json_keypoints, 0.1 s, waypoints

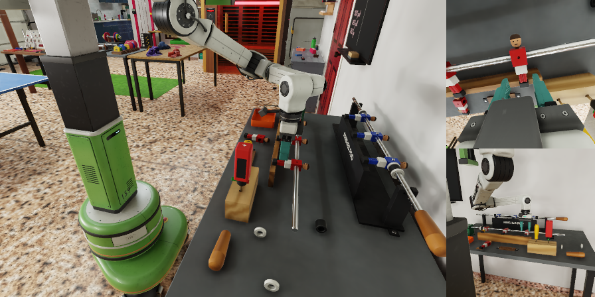R 708 -37 937, -1 0 -100, 0 -100 0, 50. Base. Camera 693 -782 1366, -23 83 -50, 96 26 0
{"arm": {"points": [709.0, -36.9, 1056.7, 708.4, -2.0, 936.7, 708.2, -71.8, 936.8]}, "base": [0.0, 0.0, 0.000]}

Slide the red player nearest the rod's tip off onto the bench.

{"arm": {"points": [719.3, -41.3, 1055.3, 718.9, -6.6, 935.2, 718.7, -76.4, 935.3]}, "base": [0.1, 0.2, 0.000]}
